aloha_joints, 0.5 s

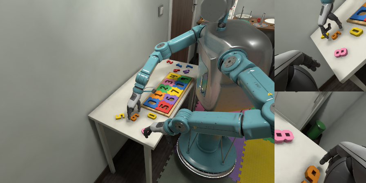R joints 80 -4 -92 62 57 -44 23, 549 146 34, 1 2 -100, 62 79 2, 47, tips 15 5 125, 15 90 125, 6 43 75. L joints 51 98 -64 124 80 -30 2, 409 381 104, 0 1 -100, -88 48 0, 96, tips 15 12 123, 21 -106 124, 4 -106 125. Torso joints 236. Base. Camera 430 874 766, 10 -79 -61, -100 -7 -7
[0.884, 1.704, -1.115, 2.157, 1.397, -0.524, 0.027, 1.00, 0.015, 0.012, 0.123, 0.021, -0.106, 0.124, 0.004, -0.106, 0.125, 1.393, -0.070, -1.605, 1.079, 0.997, -0.762, 0.401, 0.49, 0.015, 0.005, 0.125, 0.015, 0.090, 0.125, 0.006, 0.043, 0.075, 0.236, 0.000, 0.000, 0.000]

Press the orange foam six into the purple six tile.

[0.884, 1.704, -1.116, 2.157, 1.397, -0.524, 0.026, 1.00, 0.015, 0.012, 0.123, 0.021, -0.106, 0.124, 0.004, -0.106, 0.125, 1.361, -0.091, -1.612, 1.024, 0.991, -0.728, 0.375, 0.38, 0.015, 0.011, 0.125, 0.015, 0.080, 0.125, 0.006, 0.043, 0.075, 0.236, 0.000, 0.000, 0.000]
